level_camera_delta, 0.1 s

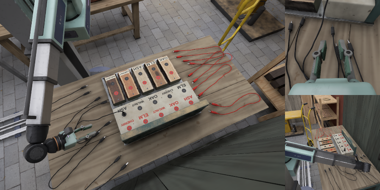R -263 725 133, 67 57 47, 57 0 -82, 30. Base. Camera 1606, -1 91 41, 100 1 0

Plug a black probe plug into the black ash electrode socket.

R529510519500497500500 B500500500
